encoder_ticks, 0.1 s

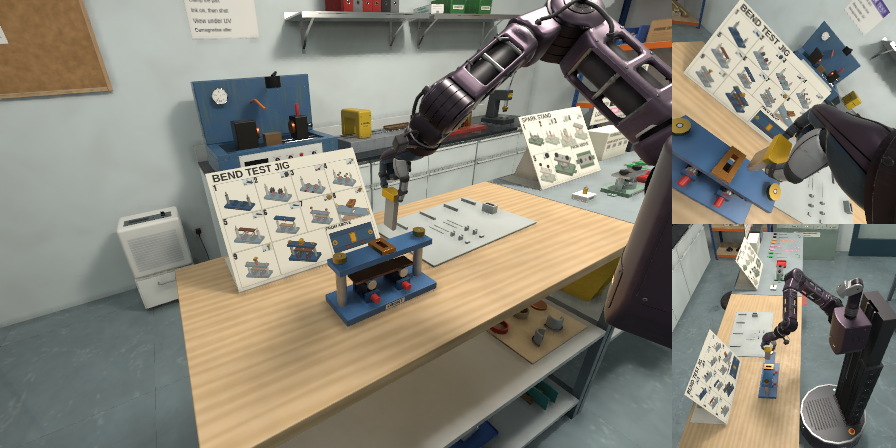R joints 134 12 -120 110 84 -71 111, 489 11 245, 8 -2 -100, 96 -27 8, 23, tips 13 15 104, 12 62 105, 6 38 53, -8 35 47, -18 35 43. Torso joints 654. Base. Camera 115 511 472, 67 -61 -43, -69 -72 -6
3576,2182,679,3304,3005,1239,3311,23,13,15,104,12,62,105,6,38,53,-8,35,47,-18,35,43,654,0,0,2048

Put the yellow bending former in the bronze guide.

3554,2129,689,3275,3002,1236,3342,8,13,32,101,14,44,101,6,38,53,-9,36,47,-18,35,43,654,0,0,2048
